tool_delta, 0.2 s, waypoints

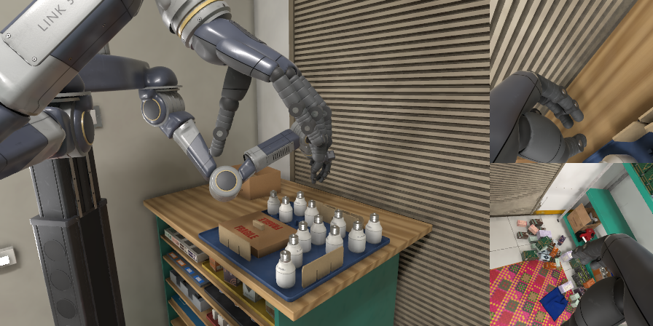R 21 75 360, 0 100 0, 98 0 -21, 96, tips 15 -12 123, 21 106 124, 4 106 125, -13 107 122, -28 104 102. L 248 362 1123, -15 94 30, -81 6 -59, 13, tips 15 -33 124, 24 -61 125, 6 -61 125, -10 -40 66, -21 -39 60. Base. Camera 510, -1 25 97, 100 4 0

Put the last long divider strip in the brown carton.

R500500500500500500500 L530504529499498499499t500500500i500500500m500500500r500500500l500500500 B500500500
